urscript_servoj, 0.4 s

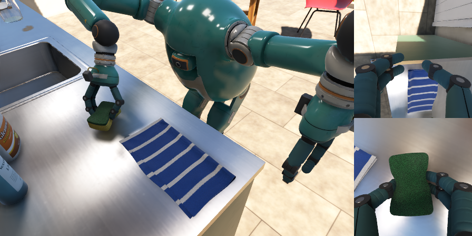R joints 139 44 -92 102 85 -62 154, 548 66 39, 44 25 -86, 49 -87 0, 40, tips 0 -30 144, 12 27 146, -12 27 146. L joints 8 104 51 78 -83 112 -2, 419 578 148, 16 0 -99, 99 -4 16, 30, tips 0 24 146, 12 -23 147, -12 -23 146. Torso joints 366. Camera 719 614 497, -47 -55 -69, -73 68 -4
servoj([2.4213, 0.7727, -1.6131, 1.7850, 1.4794, -1.0783, 2.6818]) # right
rq_move(174) # right
set_thumb([0.000, -0.030, 0.144]) # right
set_index([0.012, 0.027, 0.146]) # right
set_middle([-0.012, 0.027, 0.146]) # right
servoj([0.1319, 1.8111, 0.8948, 1.3656, -1.4545, 1.9532, -0.0326]) # left
rq_move(195) # left
set_thumb([0.000, 0.024, 0.146]) # left
set_index([0.012, -0.023, 0.147]) # left
set_middle([-0.012, -0.023, 0.146]) # left
set_torso([0.366])

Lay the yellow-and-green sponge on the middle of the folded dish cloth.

servoj([2.4660, 0.7626, -1.5994, 1.7559, 1.5359, -1.1020, 2.6571]) # right
rq_move(211) # right
set_thumb([0.000, -0.024, 0.144]) # right
set_index([0.012, 0.019, 0.145]) # right
set_middle([-0.012, 0.019, 0.145]) # right
servoj([0.1332, 1.8115, 0.8965, 1.3639, -1.4546, 1.9553, -0.0333]) # left
rq_move(194) # left
set_thumb([0.000, 0.025, 0.146]) # left
